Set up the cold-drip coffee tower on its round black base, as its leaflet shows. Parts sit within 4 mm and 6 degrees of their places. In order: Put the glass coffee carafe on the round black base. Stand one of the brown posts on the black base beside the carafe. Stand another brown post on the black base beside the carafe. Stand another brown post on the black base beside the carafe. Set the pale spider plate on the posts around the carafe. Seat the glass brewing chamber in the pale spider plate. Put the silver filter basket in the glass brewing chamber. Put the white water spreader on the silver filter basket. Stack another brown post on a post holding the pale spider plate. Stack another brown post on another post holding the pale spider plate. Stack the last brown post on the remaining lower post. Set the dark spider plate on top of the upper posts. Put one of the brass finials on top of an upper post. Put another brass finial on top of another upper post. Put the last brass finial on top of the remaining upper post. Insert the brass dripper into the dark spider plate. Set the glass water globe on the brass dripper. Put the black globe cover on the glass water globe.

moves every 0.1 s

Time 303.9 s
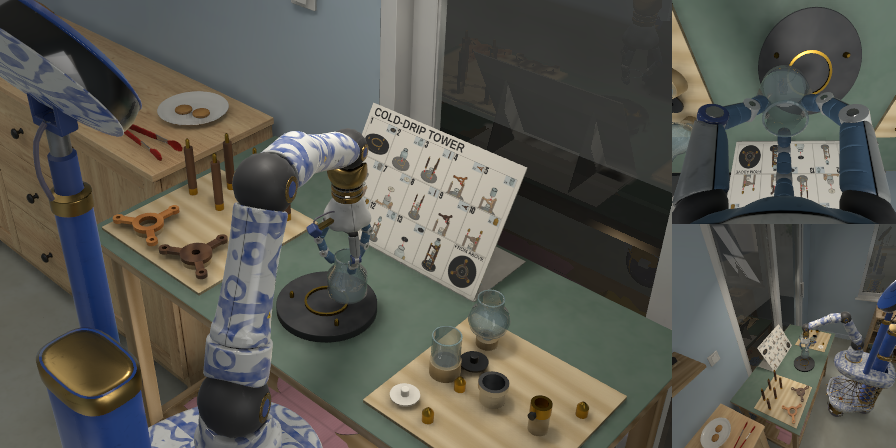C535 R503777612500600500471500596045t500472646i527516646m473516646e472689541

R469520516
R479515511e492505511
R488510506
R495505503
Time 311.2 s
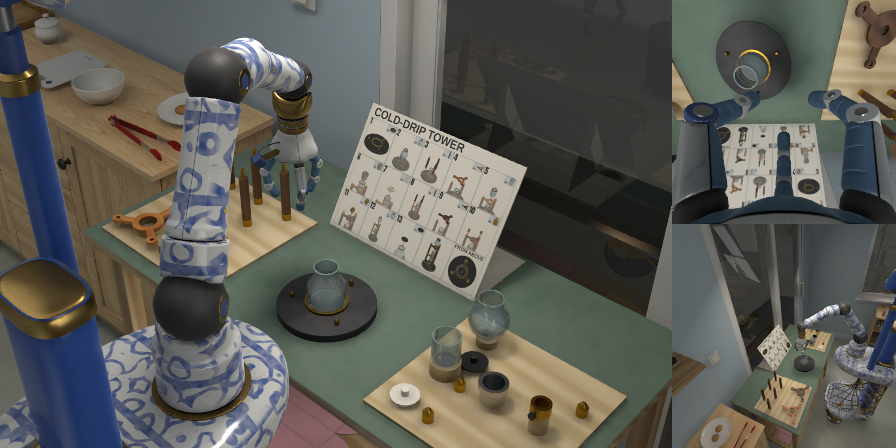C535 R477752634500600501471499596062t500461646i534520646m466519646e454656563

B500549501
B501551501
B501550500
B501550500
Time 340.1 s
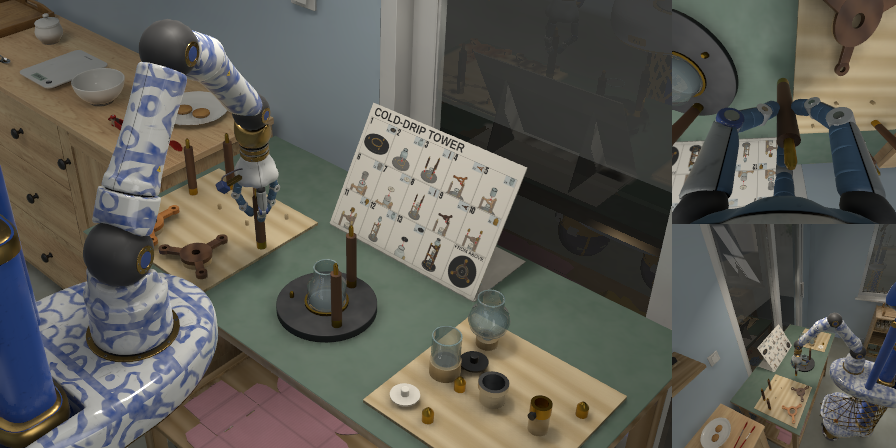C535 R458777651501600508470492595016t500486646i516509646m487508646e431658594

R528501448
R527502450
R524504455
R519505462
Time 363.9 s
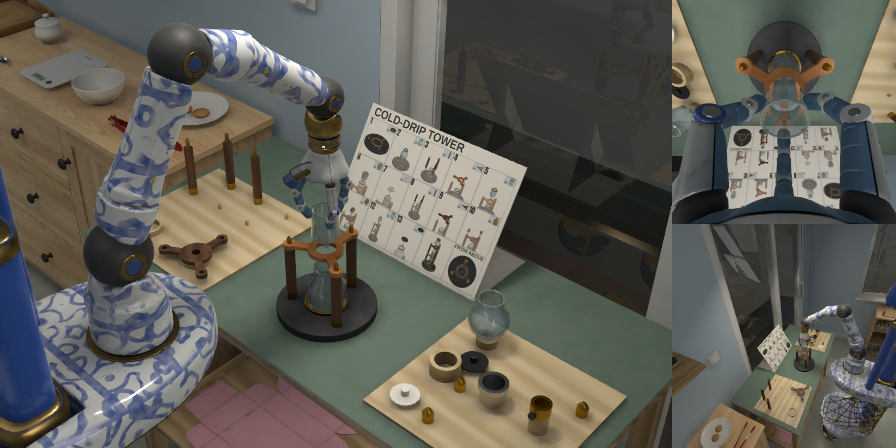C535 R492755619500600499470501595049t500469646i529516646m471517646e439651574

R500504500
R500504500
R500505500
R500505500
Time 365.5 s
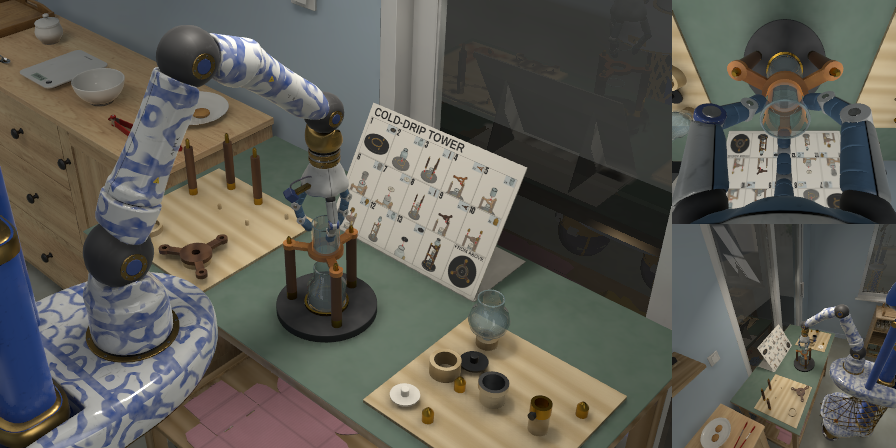C535 R492762619500600499470501595049t500469646i528516646m471517646e442653576

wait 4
R500500500t500515495i480490493m520490493
Rt500504499i494497499m506497499
Rt500499500i501500500m499500500
Rt500499500i501501500m499500500
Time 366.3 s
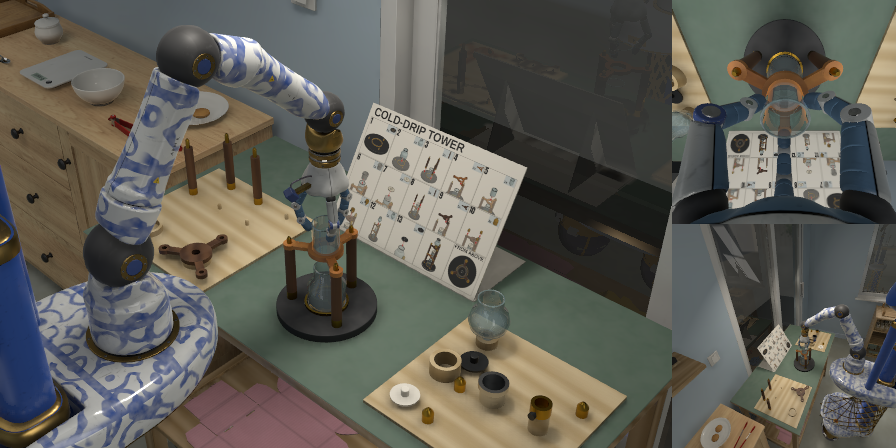C535 R492762619500600499470501595051t500468646i529517647m470517647e442653576

Rt500498500i501501500m499501500
Rt500498500i501501500m499501500
Rt500498500i502501500m498501500
hold
R500498500t500497500i502501500m498501500
R500491500t500495500i503502500m497502500
R501484499t500496500i502501500m499501500
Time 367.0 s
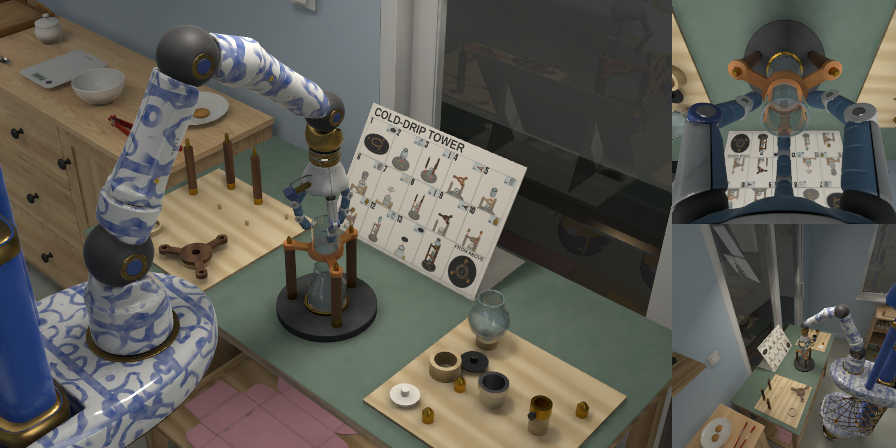C535 R492762619500600499470501595059t500463646i533518647m467519647e442653576

R507477494t500495500i504503500m497502500
R515475487t500496500i503502500
R527483476501500500500
R536495467
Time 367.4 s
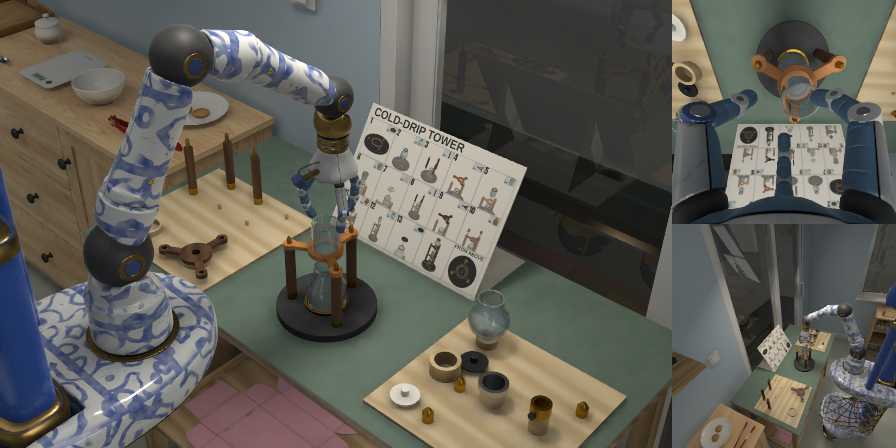C535 R498752614500600500470500595069t500458646i537521647m464521647e441651572

R542505463500500499500
R542510463m499500500
R541514462500500498500
R541517462500500498500
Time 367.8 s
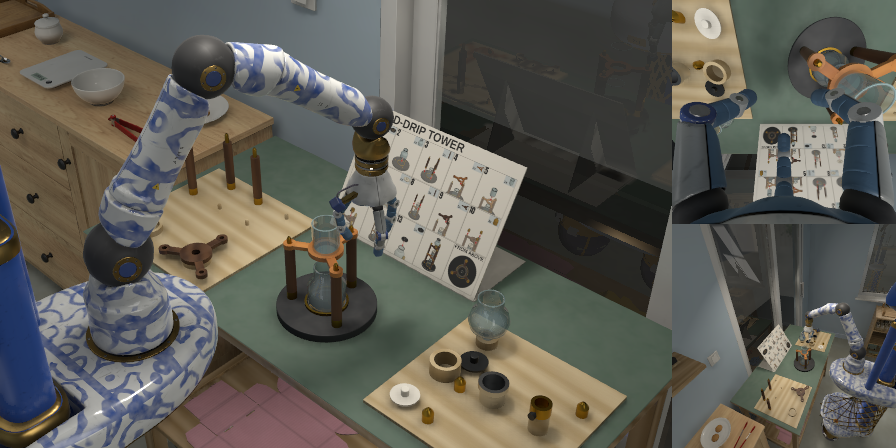C535 R516756598501600500470500595069t500457646i537521647m463521647e450655569

R541519464500500498500
R541520464500500498500
R540521464500501497500
R539523464
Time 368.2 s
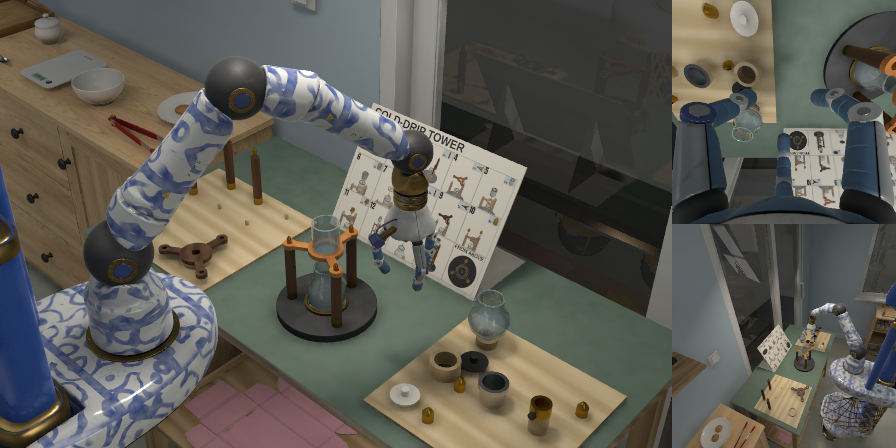C535 R533764583503600500470501595069t500457646i537521647m463521647e463662565

R539524465500500498500
R539525465500500498500
R539526465500500497500
R538527466
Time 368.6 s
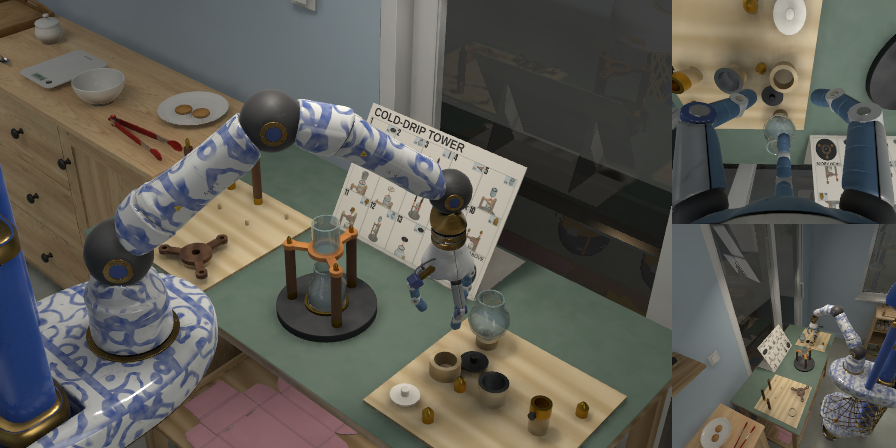C535 R549774569504600500470501595069t500457646i537521647m463521647e475674560

R537529467
R535530469500501498500
R531529472
R525526478500500498500
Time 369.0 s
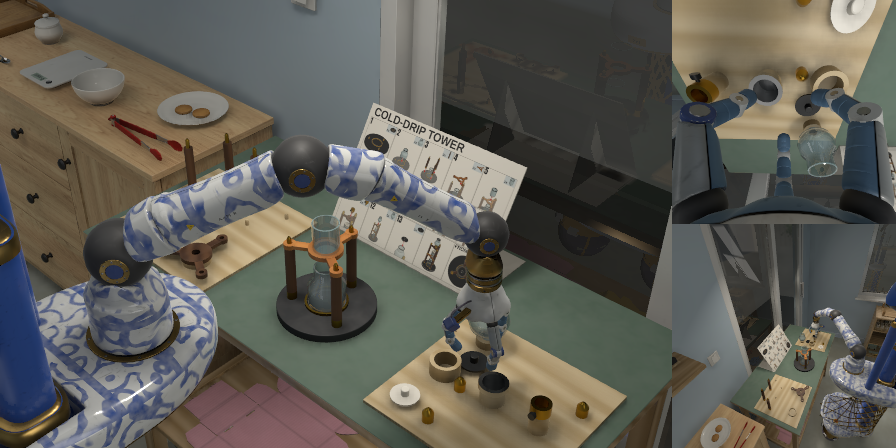C535 R564786555505600500471501596069t500457646i537521647m463521647e487691553

R516520487
R508514494500500498500
R503507499
hold
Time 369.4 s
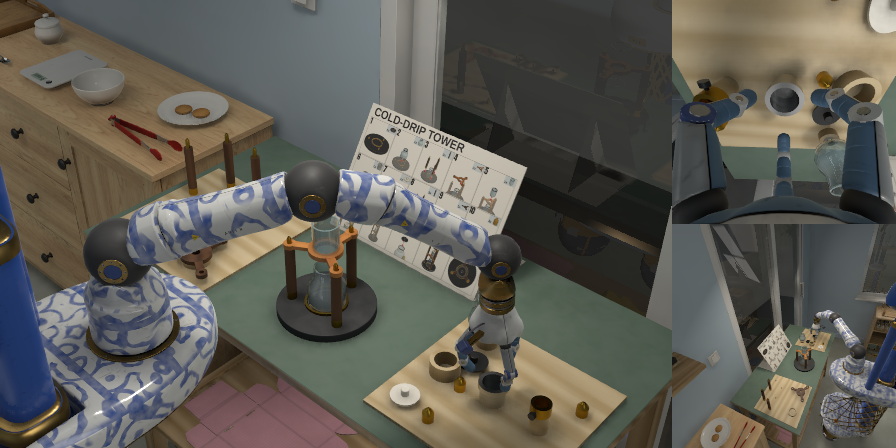C535 R568793552506600500470502595069t500457646i537521647m463521647e490699551

hold
hold
hold
R500506500
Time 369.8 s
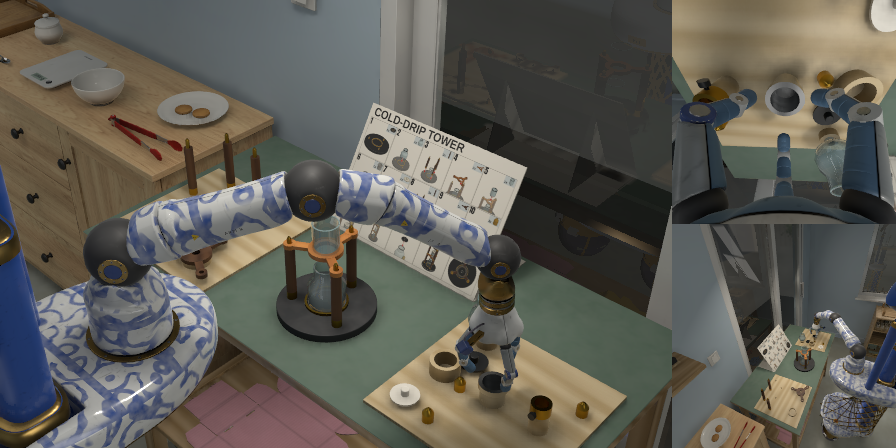C535 R569793552507600500470502595069t500457646i537521647m463521647e490698551

R500512500
R500516500
R500516500t500503500i497499500m502499500
R500513500t500505500i496498500m504498500
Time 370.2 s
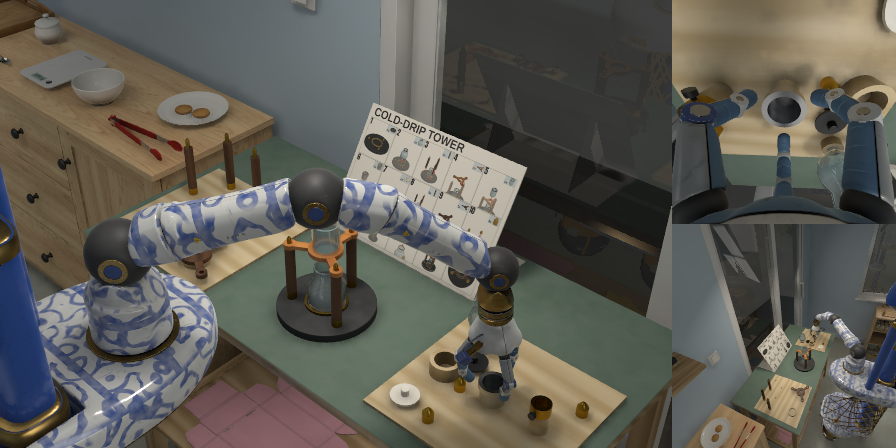C535 R569800552507600500470502595067t500459646i536521647m464521647e491702551

R500508500i496498500m504498500
R500504500t500505500i496497500m504498500
Rt500505500i496497500m504498500
Rt500505500i496497500m504498500
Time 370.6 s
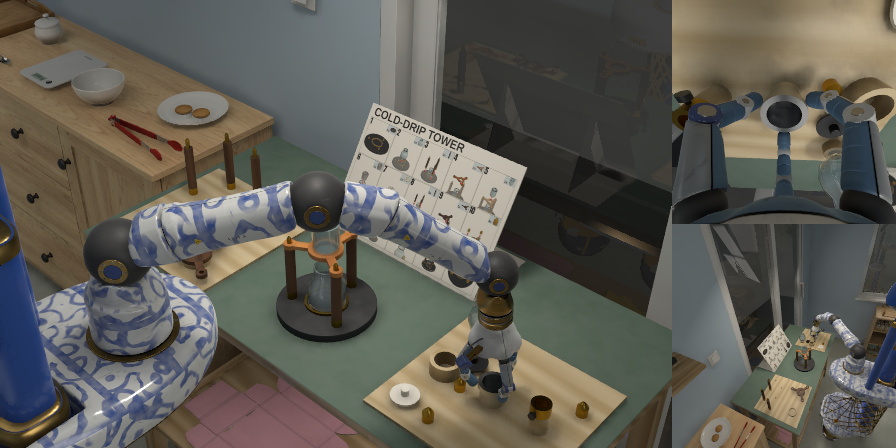C535 R569801552507600500470502595055t500465646i531518647m468518647e491703551

Rt500505500i495498500m504498500
Rt500500501i499500500m504497500
Rt500504499i494497498m505497498
Rt500513496i484490494m516491494
Rt500521492i475485489m525486489
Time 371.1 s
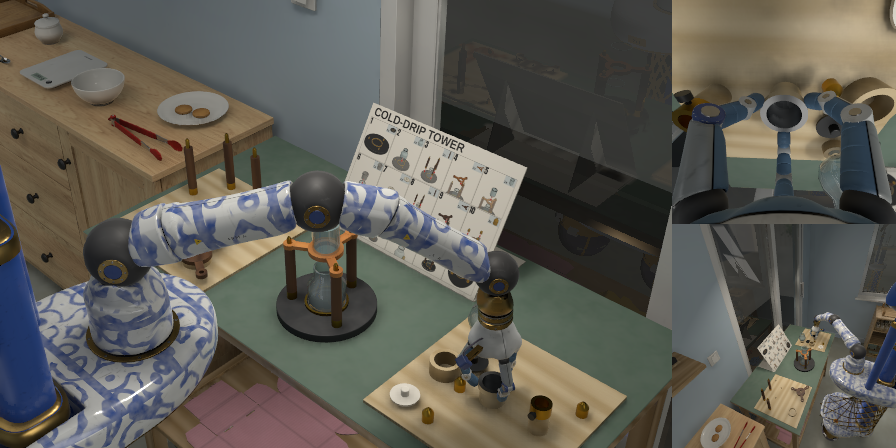C535 R569801552507600500470502595051t500467647i529516646m471517646e491703551

R500498500t500522491i473484487m527485487
R499492500i473485487
R497483502
R490471509i472485487
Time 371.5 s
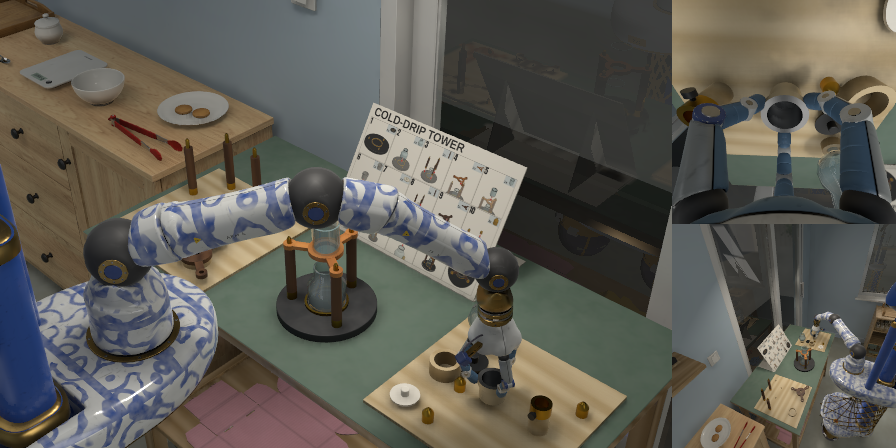C535 R568798552507600500470502595049t500469646i529516646m472517646e490701551

R482461517
R475458523e479455515
R470458527e474454517
R467461530e472457517
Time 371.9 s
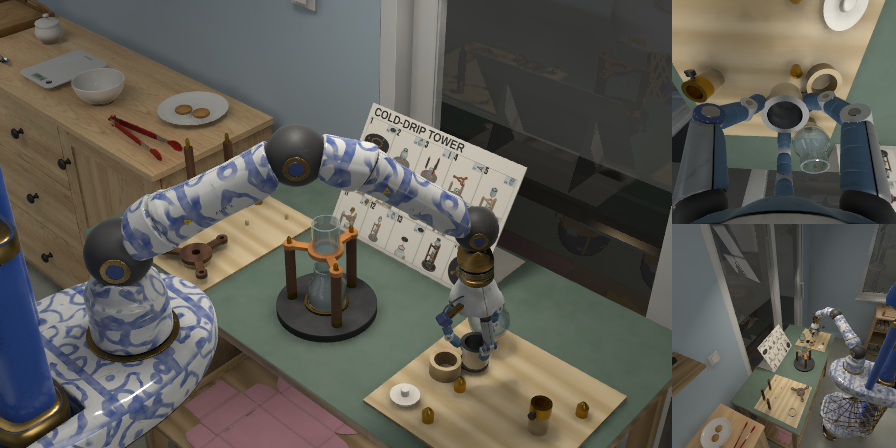C535 R559782561508600500470502596049t500469646i529516646m472517646e482682557

R465464531
R464466533
R462467534
R462469534
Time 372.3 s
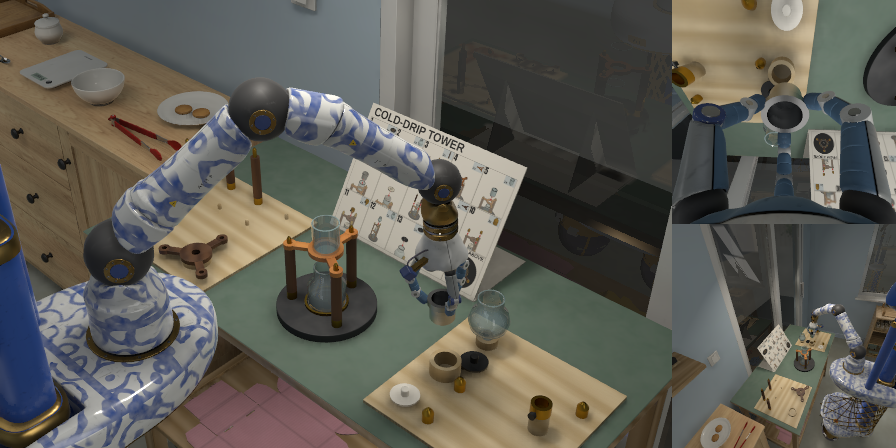C535 R544768574508600500471502596049t500469646i529516646m472517646e468666562

R462471534
R461472535
R461473535
R461474536
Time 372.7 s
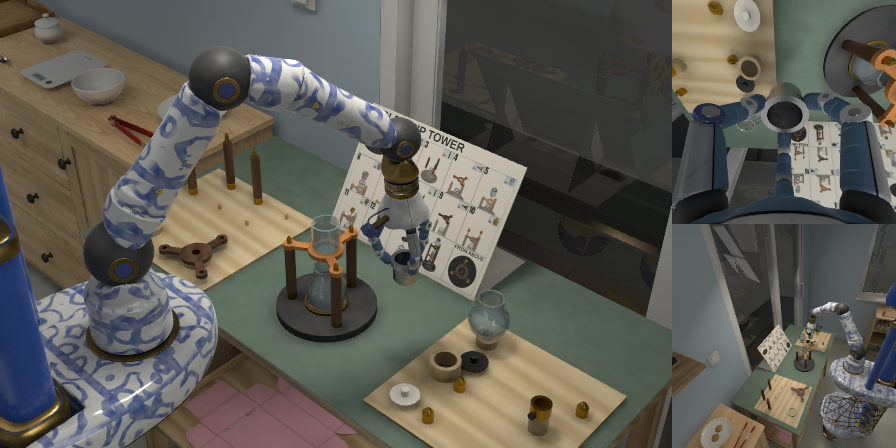C535 R527756588508600500471502596049t500469646i529516646m472517646e454656566

R461476536
R460478536
R458478537
R458481538
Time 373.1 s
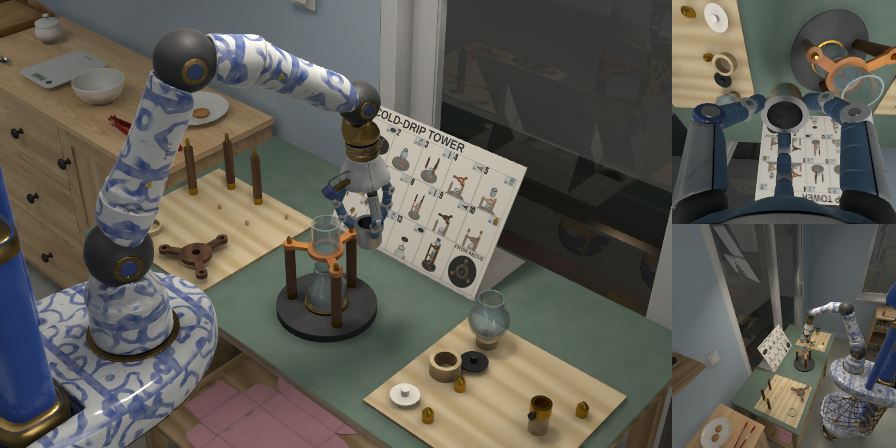C535 R511747603508600501471502596049t500469646i529516646m472517646e441650567

R459485537
R462491534
R468498528
R479505519
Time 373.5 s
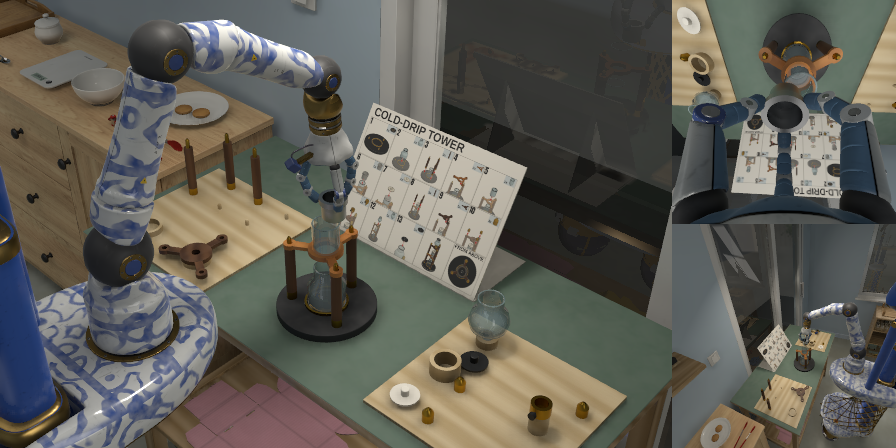C535 R495743616508600500471502596049t500469646i529516646m472517646e433647568

R490509510500500501500
R496507503
hold
hold
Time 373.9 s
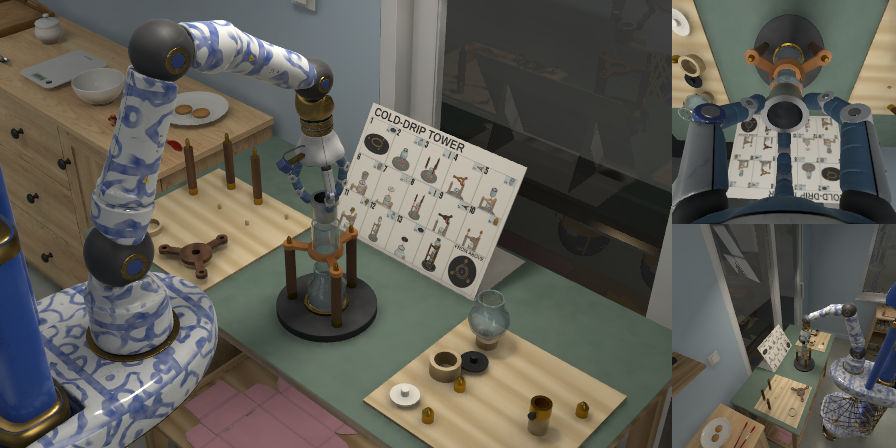C535 R492745619507600500471502596049t500469646i529516646m472517646e433648569

hold
hold
R500501500500500501500
R500503501
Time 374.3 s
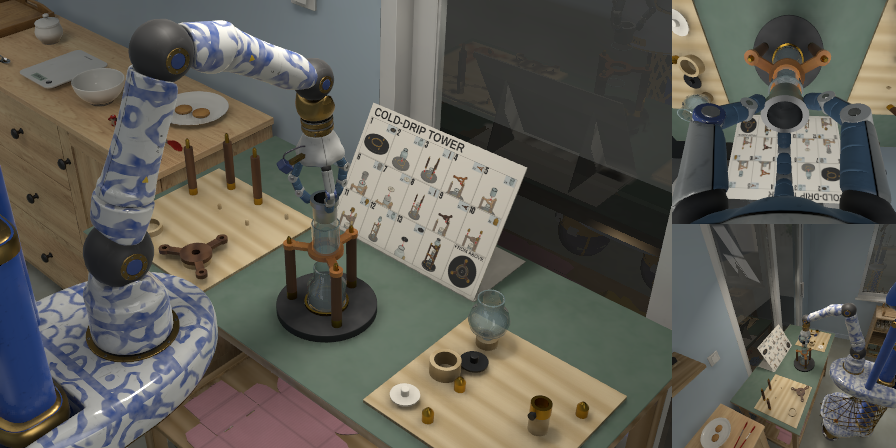C535 R492746619507600500471502596049t500469646i529516646m472517646e434648570

R501505501
R500505500
R500505500
R500505500
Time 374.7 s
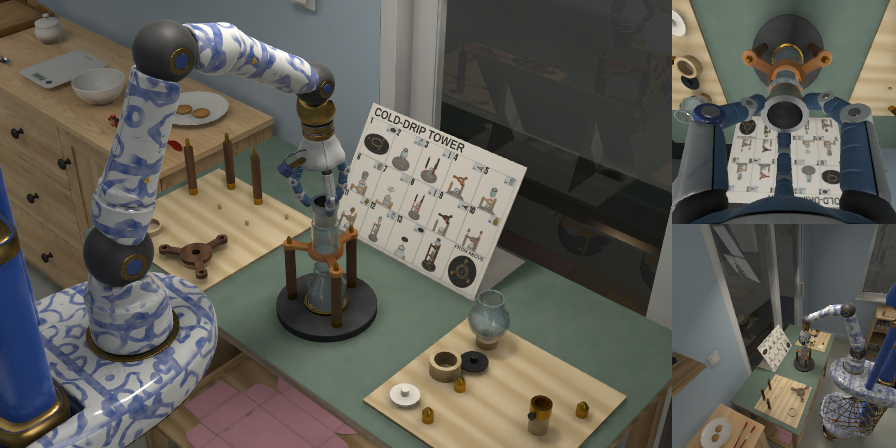C535 R492748619506600500471502596049t500469646i529516646m472517646e435648570

R500505500
R500505500
R500505500
R500505500
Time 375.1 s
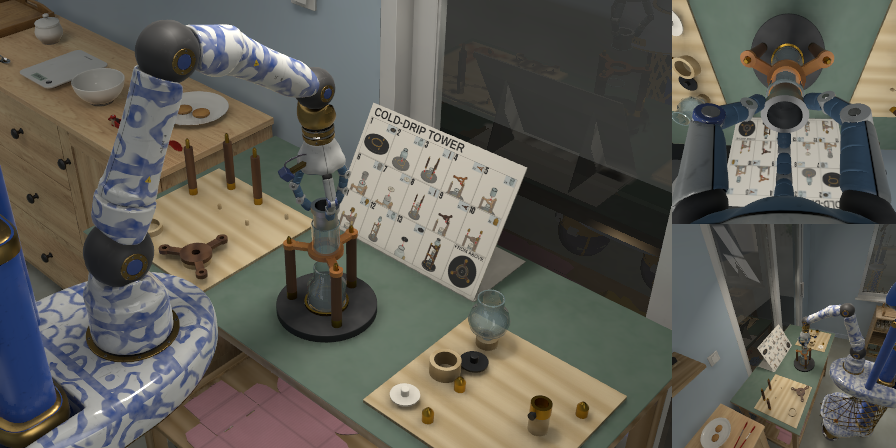C535 R492750619507600500471502596049t500469646i529516646m472517646e435649571

R499505499
R499505499
R500505500
R501505500
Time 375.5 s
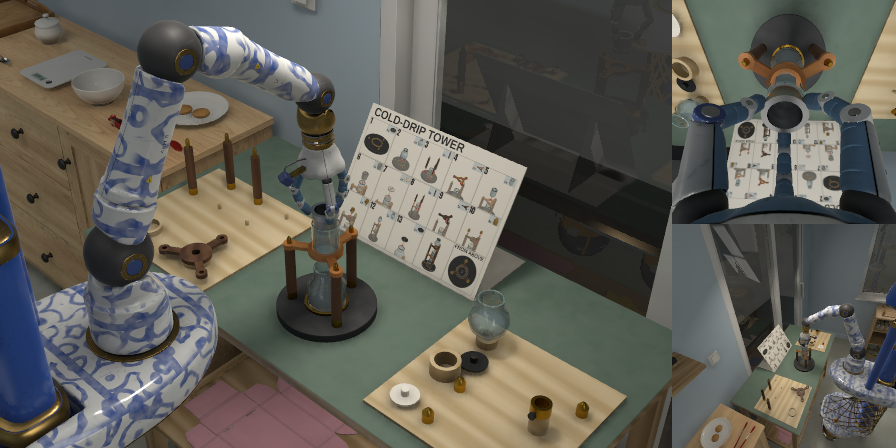C535 R492753619506600500471502596049t500469646i529516646m472517646e436649572

R500505500
R500505500
R500505500
R500505500
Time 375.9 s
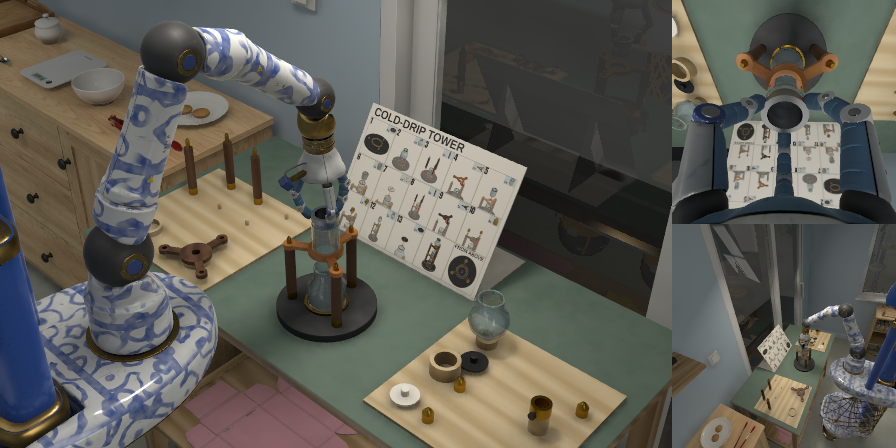C535 R492755619506600500471502596049t500469646i529516646m472517646e437650573

R499505500
R499505500
R500505500
R500505500
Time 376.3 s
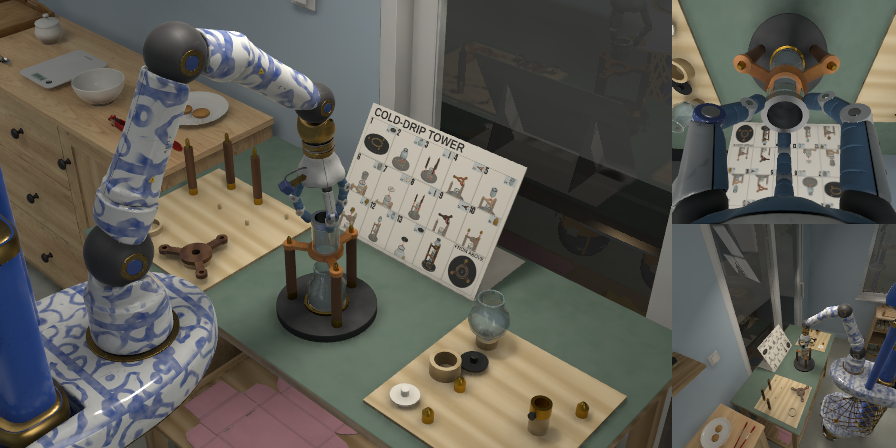C535 R492757619506600500471502596049t500469646i529516646m472517646e438650573

R500504500
R500499500
hold
R500500500i472485486
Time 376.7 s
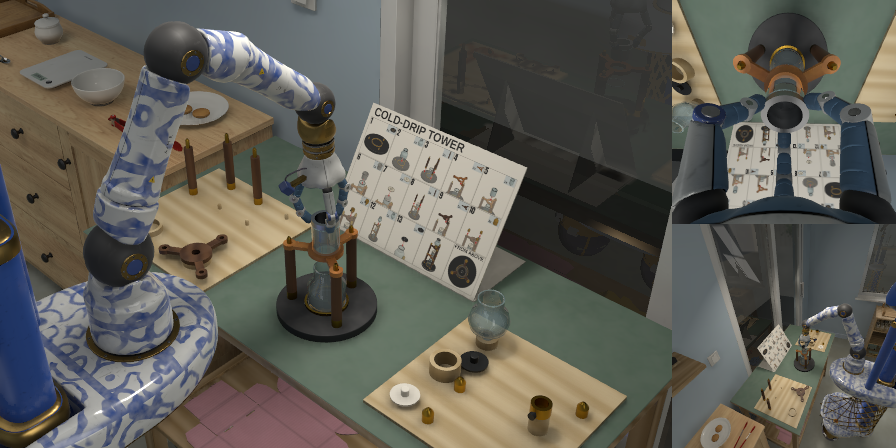C535 R492758619506600500471501596049t500469646i529516646m472517646e438650573

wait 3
Rt500519493i473486488m525486489
Rt500509497i486493495m513493496
Rt500499500i500500501m500500501
Ri501500500m499500500
Rt500499500i501501500m499501500
Rt500499499i501501499m499501499
Rt500498500i501501500
Ri501501500m499501500
hold
R500496500t500495500i504502500m497502500
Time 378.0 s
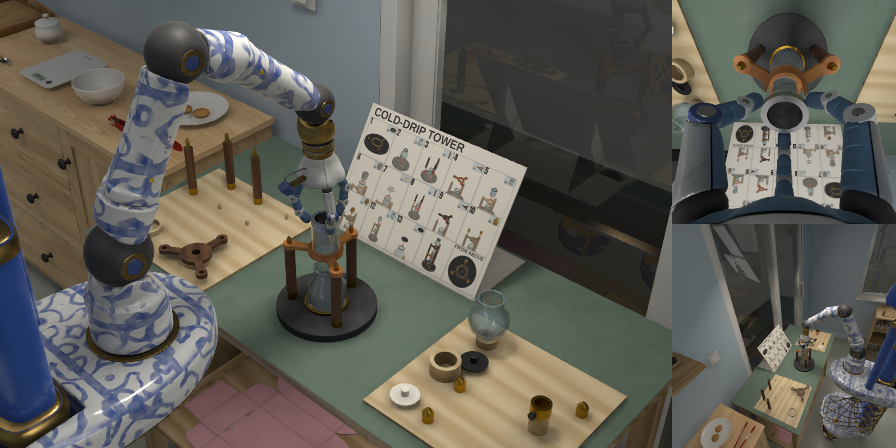C535 R492758619506600500471501596056t500465646i532518646m468519646e438650573

R500489500t500498500i501500500m500500501
R503482494500500501500t500506500i494497500m505497500
R508477486t500511500i490494500m510494500
R515482474t500511501i490494500m510494500
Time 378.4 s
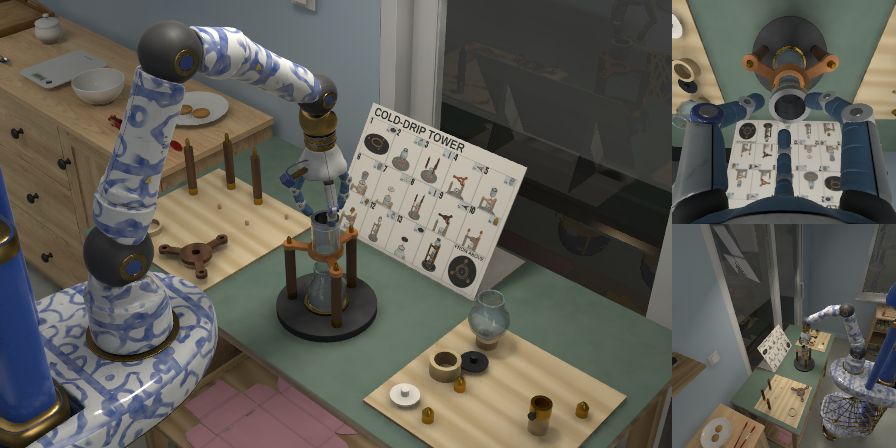C535 R493751617506600500471501596049t500469646i528516647m472517647e436649570

R521493463t500500501i498499499m502499499
R524505456500500501500t500506498i491495497m509494497
R525513454t500503500i498499500m502498500
R525519454499500501500t500505500i498499501m502498501
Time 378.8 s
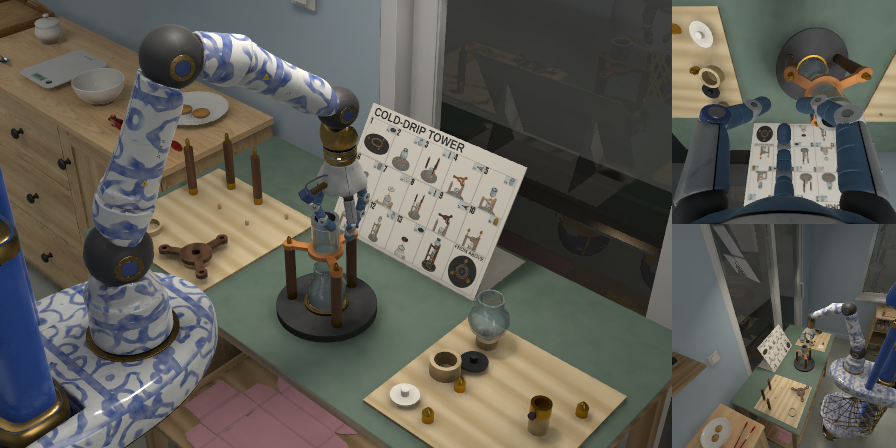C535 R502751602505600501470501596034t500474646i521512645m479512645e439649565

R524522455499500501500t500502500i498499500m502499500
R523525456t500510496i487492494m513493494
R523528457500500501500t500502499i498499499m503499499
R522529459t500505498i494497498m506497498
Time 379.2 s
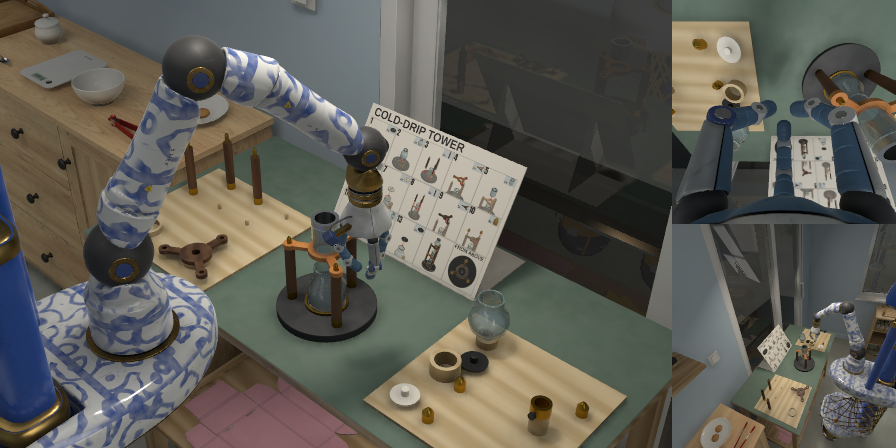C535 R512760584503600500470500595018t500482644i514508643m486508643e448652563

R522531460t500495503i506504504m493504504
R521533462499500500500i505503503m494503503
R519535463499500501500
R518538465
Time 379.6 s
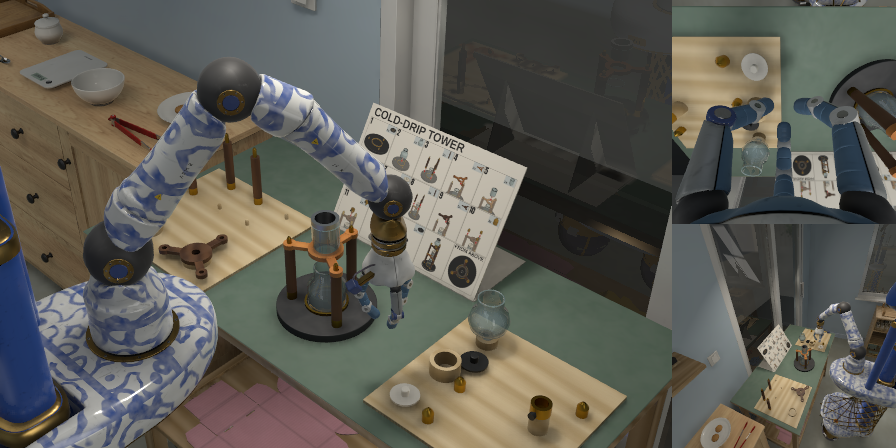C535 R522776565500600500470500595028t500478647i519511646m481511646e461660558

R517540468500500500500
R514539474
R510537481
R506529489
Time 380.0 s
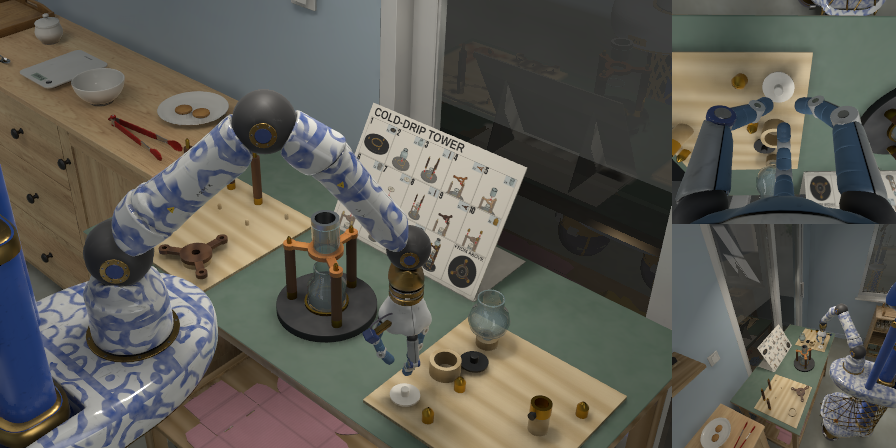C535 R527791555499600500470500595030t500477647i520512646m480511647e473670553

R502519496
R500510499
R500504500
R500501500
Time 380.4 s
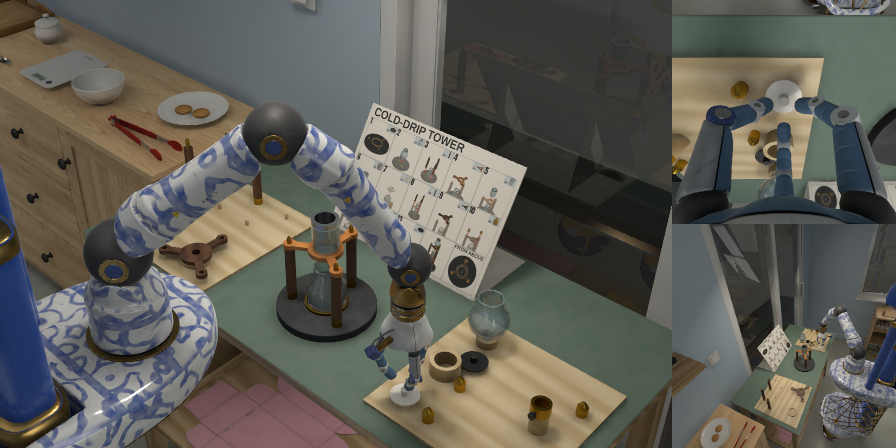C535 R529798553500600500470500595030t500477647i520512646m480511647e476674553

hold
hold
R500500500
R501506501
R501513502
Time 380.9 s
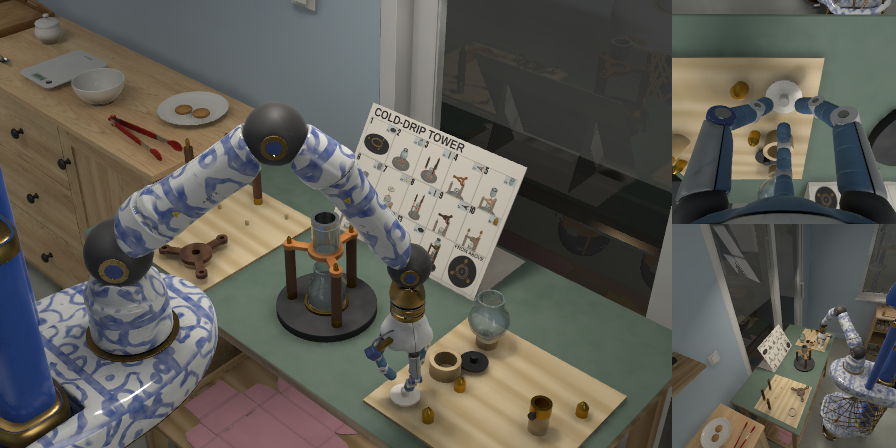C535 R529799553500600500470500595030t500477647i520512646m480511647e476674553

R501518502
R501519501t500504500i498499500m503499500
R500515500t500506500i496497500m504498500
R500509500500500500500t500506500m505497500
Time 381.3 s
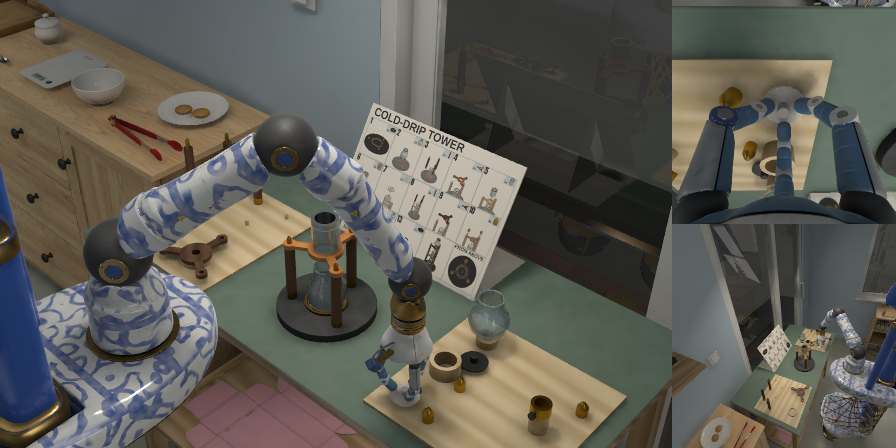C535 R529806553500600500470500595025t500481647i518511647m482511647e480679553

R500504500t500506500i496497500m504497500
Rt500506500i496498500m505497500
Rt500506500i496498500m505497500
Rt500506500i496498500m505497500
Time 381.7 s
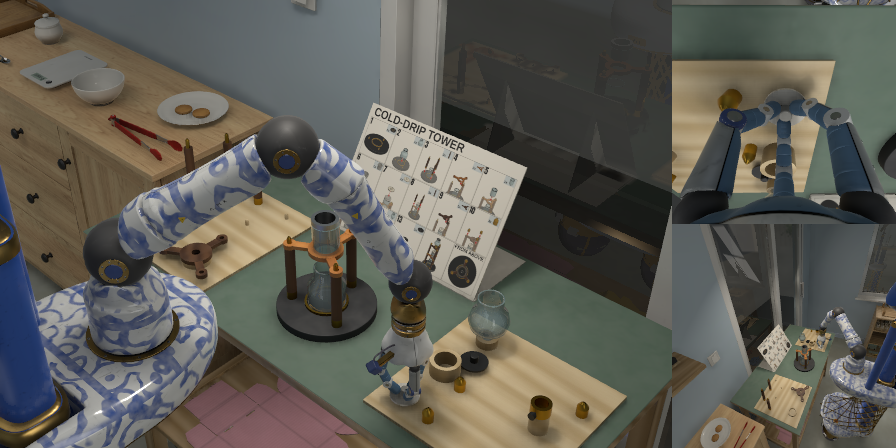C535 R529807553500600500470500595013t500488647i514508647m487508647e480680553

Rt500502499i498499499m502499499
Rt500507496i491495495m509495495
Rt500512492i484491490m516491489
Rt500516491i481489488m519489487
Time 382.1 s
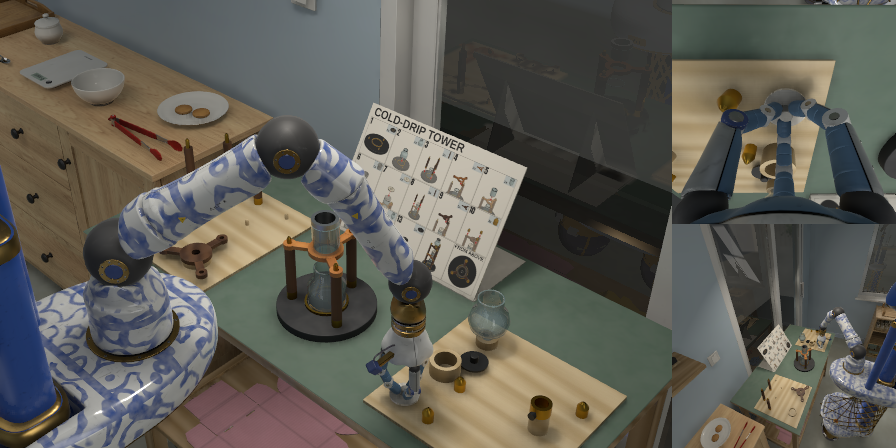C535 R529807553500600500470500595010t500490646i513507646m488507646e480680553

R499499500t500514492
R500493500
R500484501
R497470505
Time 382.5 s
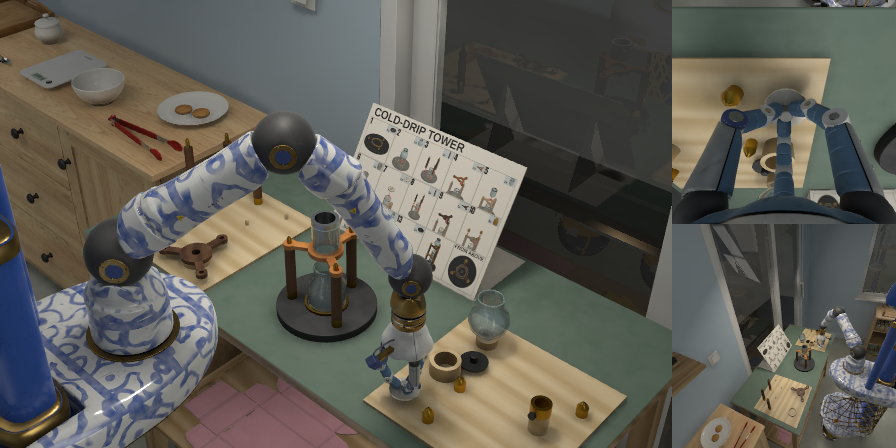C535 R529804553500600500470500595009t500490646i512507646m488507646e479678553

R494459511
R491453518e473470513
R488452524
R485454529
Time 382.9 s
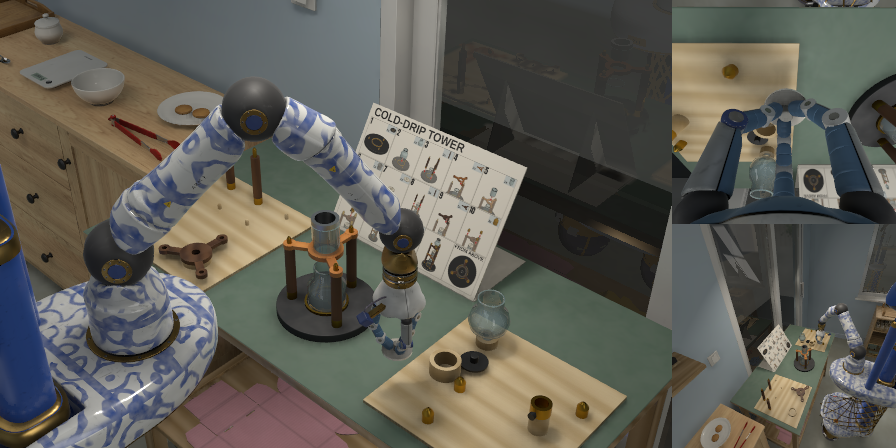C535 R525784562501600500470500595009t500490646i512507646m488507646e468666557

R483457532
R481460534
R480462537
R479464538
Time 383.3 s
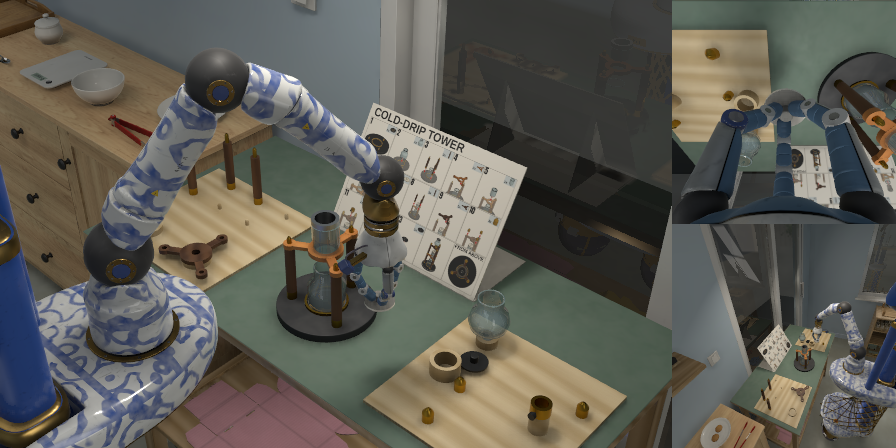C535 R517767576501600500470500595009t500490646i512507646m488507646e455656562

R478466540
R478468541
R478469542
R477471543
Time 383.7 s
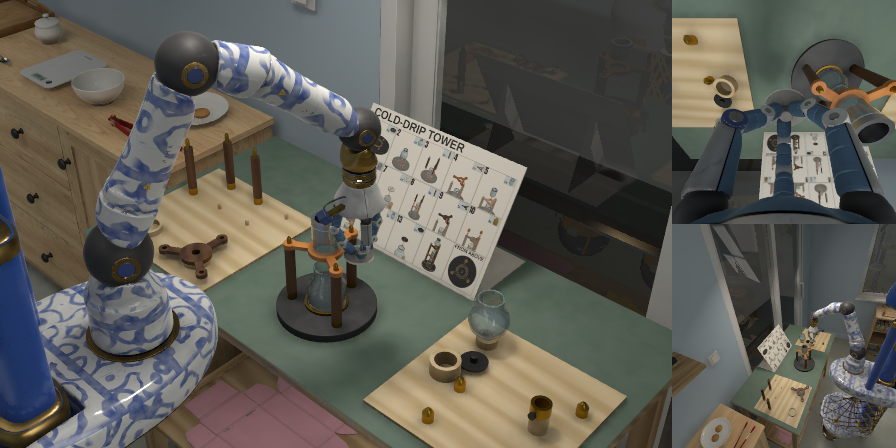C535 R507754593501600500470501595009t500490646i512507646m488507646e444651565

R476474544
R475478545500500502500
R476482545
R478491541
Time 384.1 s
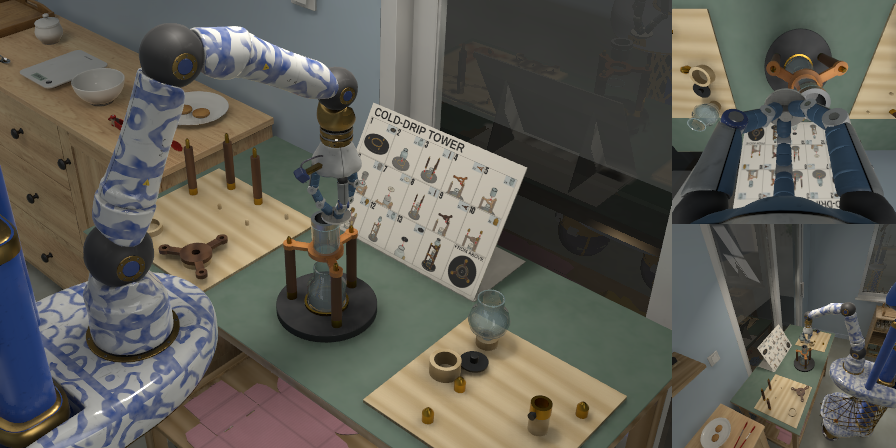C535 R498746609500600499470501596009t500490646i512507646m488507646e438649568

R481500533
R488507520
R495509510
R499506503
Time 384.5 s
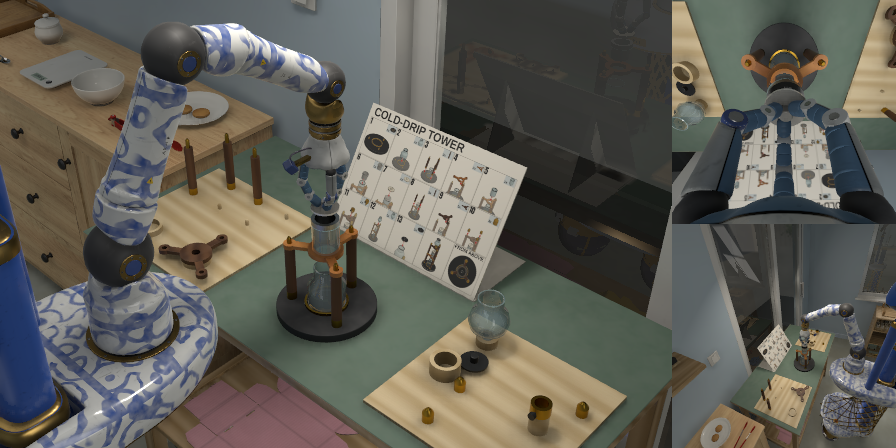C535 R492748619499600499470500596009t500490646i512507646m488507646e437650571

hold
hold
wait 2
R500501500i481491488
R500503499
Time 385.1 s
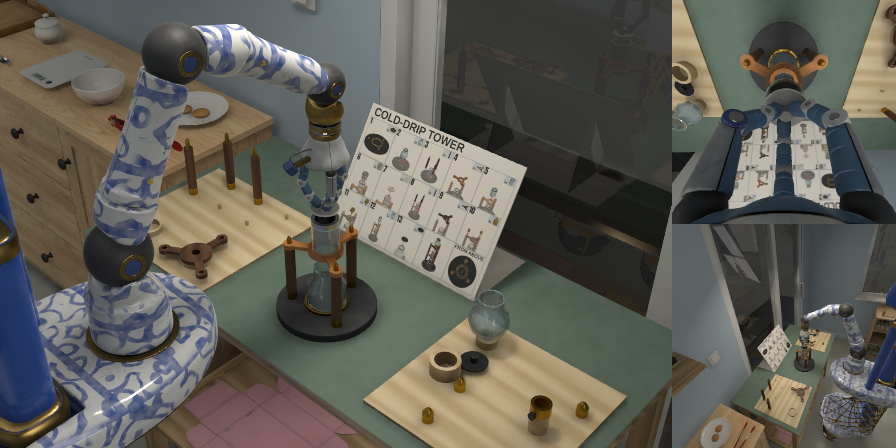C535 R492748619499600500470500596009t500490646i512507646m488507646e438650571

R499505499499500499500
R499506499
R500506499
R501506499
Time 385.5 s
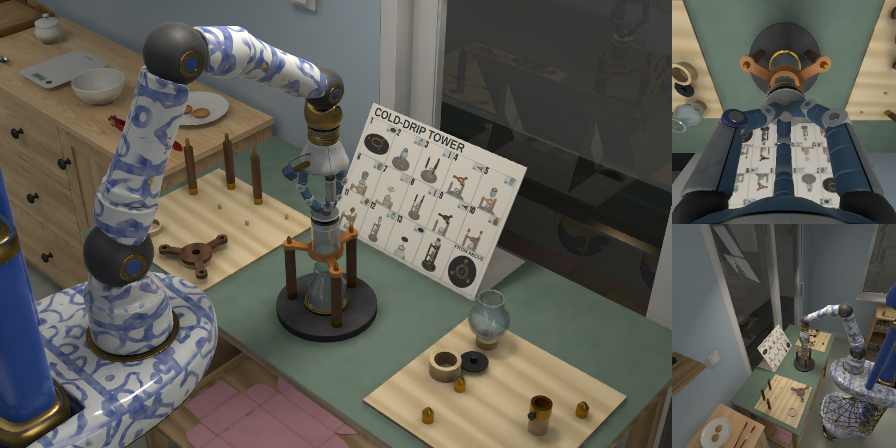C535 R492751618500600499470501596009t500490646i512507646m488507646e438650572

R500505500
R499505500
R500505500
R500505500
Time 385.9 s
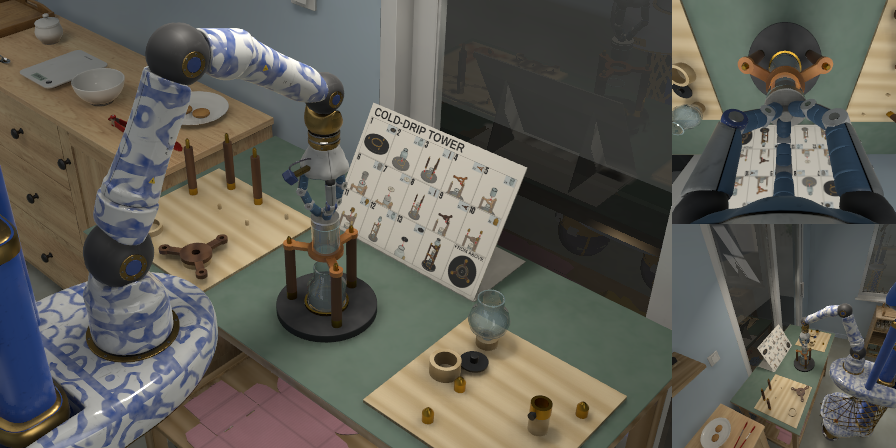C535 R492753619500600499470501595009t500490646i512507646m488507646e439651573

R500503500
R500500500
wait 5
Rt500513493i482490489m518491489
Rt500506497i491495495m509496495
Rt500499500i499500500m500500501
Ri501501500m499500500
Rt500499500i501501500m499501500
Rt500498500i501501500m498501500
